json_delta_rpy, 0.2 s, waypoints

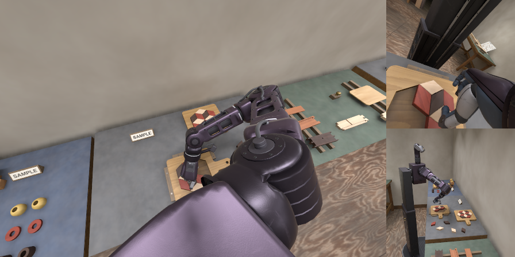R 214 -139 89, 0 0 -100, -64 77 0, 31, tips 13 9 91, 13 70 92, 5 37 62, -9 34 56, -18 33 50. Base. Head -40 57. Camera 104 -48 704, 41 -34 -84, -64 -77 0

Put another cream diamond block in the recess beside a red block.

{"arm": {"position": {"x": 2.0, "y": 2.3, "z": -0.6}, "rotation": {"roll": -0.1, "pitch": 0.1, "yaw": 0.0}, "thumb": {"thumb_x": 0.1, "thumb_y": -0.3, "thumb_z": -0.4}, "index": {"index_x": 0.0, "index_y": 0.2, "index_z": 0.0}, "middle": {"middle_x": 0.0, "middle_y": -0.5, "middle_z": -0.5}, "ring": {"ring_x": 0.0, "ring_y": 0.1, "ring_z": -0.8}, "little": {"little_x": 0.1, "little_y": -0.3, "little_z": -0.1}}, "base": {"forward": -27.6, "left": -27.4, "turn_left": -3.0}, "head": {"pan": 0.1, "tilt": 0.0}}
